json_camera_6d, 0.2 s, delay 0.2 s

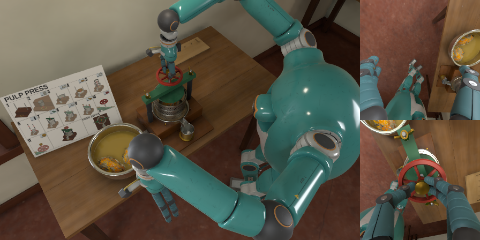R -44 -190 1061, -3 57 82, -32 -78 53, 18, tips 0 -16 145, 12 16 146, -12 22 146. L -73 193 727, -2 56 83, -61 -66 43, 126, tips 0 88 137, 12 -87 139, -12 -87 139. Base. Camera 1104, 2 -56 -83
{"right": {"position": [-0.044, -0.190, 1.061], "rotation": [-0.945, 0.253, -0.206, -0.325, -0.780, 0.535], "gripper": 0.018, "thumb": [0.000, -0.016, 0.145], "index": [0.012, 0.016, 0.146], "middle": [-0.012, 0.022, 0.146]}, "left": {"position": [-0.073, 0.193, 0.727], "rotation": [-0.793, 0.495, -0.354, -0.608, -0.664, 0.434], "gripper": 0.126, "thumb": [0.000, 0.088, 0.137], "index": [0.012, -0.087, 0.139], "middle": [-0.012, -0.087, 0.139]}, "base": [0.000, 0.000, 0.000]}

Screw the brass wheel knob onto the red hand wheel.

{"right": {"position": [-0.041, -0.192, 1.061], "rotation": [-0.954, 0.236, -0.186, -0.300, -0.784, 0.544], "gripper": 0.024, "thumb": [0.000, -0.020, 0.145], "index": [0.012, 0.020, 0.146], "middle": [-0.012, 0.026, 0.147]}, "left": {"position": [-0.073, 0.193, 0.727], "rotation": [-0.793, 0.495, -0.354, -0.608, -0.664, 0.434], "gripper": 0.126, "thumb": [0.000, 0.087, 0.138], "index": [0.012, -0.086, 0.139], "middle": [-0.012, -0.086, 0.138]}, "base": [0.000, 0.000, 0.000]}
